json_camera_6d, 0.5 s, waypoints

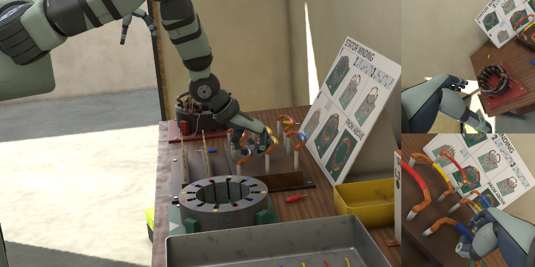R 120 50 1436, 9 94 32, 99 -10 2, 11, tips 14 23 91, 14 56 91, 5 37 62, -9 34 56. L -178 -274 1795, 11 94 31, -92 21 -32, 81, tips 13 10 103, 18 -89 104, 3 -89 105, -11 -90 102. Base. Camera 574, -10 -95 -31
{"right": {"position": [0.120, 0.050, 1.436], "rotation": [-0.053, -0.316, 0.947, 0.994, -0.104, 0.021], "gripper": 0.011, "thumb": [0.014, 0.023, 0.091], "index": [0.014, 0.056, 0.091], "middle": [0.005, 0.037, 0.062], "ring": [-0.009, 0.034, 0.056]}, "left": {"position": [-0.178, -0.274, 1.795], "rotation": [0.369, 0.254, -0.894, -0.923, 0.213, -0.320], "gripper": 0.081, "thumb": [0.013, 0.010, 0.103], "index": [0.018, -0.089, 0.104], "middle": [0.003, -0.089, 0.105], "ring": [-0.011, -0.090, 0.102]}, "base": [0.000, 0.000, 0.000]}

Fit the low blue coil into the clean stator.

{"right": {"position": [0.120, 0.050, 1.436], "rotation": [-0.053, -0.317, 0.947, 0.994, -0.105, 0.020], "gripper": 0.002, "thumb": [0.015, 0.028, 0.091], "index": [0.015, 0.048, 0.092], "middle": [0.005, 0.037, 0.062], "ring": [-0.009, 0.034, 0.055]}, "left": {"position": [-0.178, -0.274, 1.795], "rotation": [0.369, 0.255, -0.894, -0.923, 0.213, -0.320], "gripper": 0.081, "thumb": [0.013, 0.010, 0.103], "index": [0.018, -0.089, 0.104], "middle": [0.003, -0.089, 0.105], "ring": [-0.011, -0.090, 0.102]}, "base": [0.000, 0.000, 0.000]}
